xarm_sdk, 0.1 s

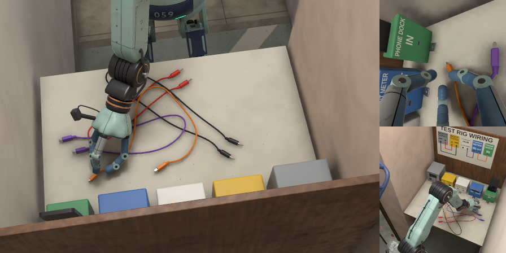R 562 -237 40, 65 -42 -64, -54 34 -77, 24, tips 0 -20 147, 17 10 146, -17 10 146. Base. Camera 1126 -98 1328, -44 6 -90, 16 99 -1
arm.set_servo_cartesian([561.5, -236.9, 40.0, -129.7, -0.4, -122.3])
arm.set_gripper_position(142)
arm.move_thumb(0.0, -20.2, 146.7)
arm.move_index(16.8, 10.3, 146.2)
arm.move_middle(-16.9, 10.0, 146.4)
base.move(0.0, 0.0, 0.0)

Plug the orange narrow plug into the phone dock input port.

arm.set_servo_cartesian([562.7, -245.4, 33.7, -130.2, -0.6, -121.7])
arm.set_gripper_position(143)
arm.move_thumb(0.0, -20.1, 146.3)
arm.move_index(16.8, 10.6, 146.2)
arm.move_middle(-16.2, 9.7, 146.4)
base.move(0.1, 0.0, 0.0)
